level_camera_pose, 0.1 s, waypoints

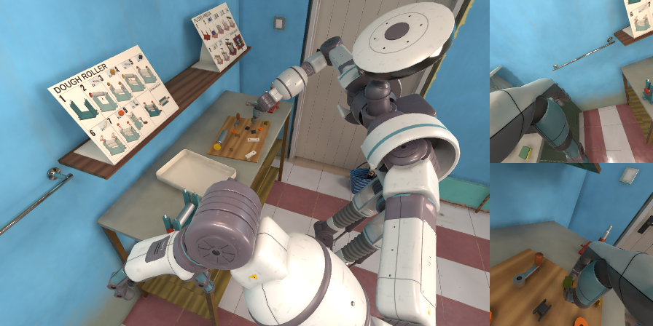R 65 942 1474, -21 97 12, 9 -10 99, 9, tips 22 38 153, 24 79 154, 9 56 79. L -138 501 222, 0 100 0, 100 0 -1, 119, tips 21 14 152, 30 -130 154, 6 -130 154. Base. Camera 1796, 0 67 75, 100 0 0
R516735619479597512509490599009t500500500i500500500m500500500 L466625306500600500600500499119t500500500i500500500m500500500 B500500500

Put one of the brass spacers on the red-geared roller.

R516735619493599514502486599000t501512497i501489497m500500499 B500499500
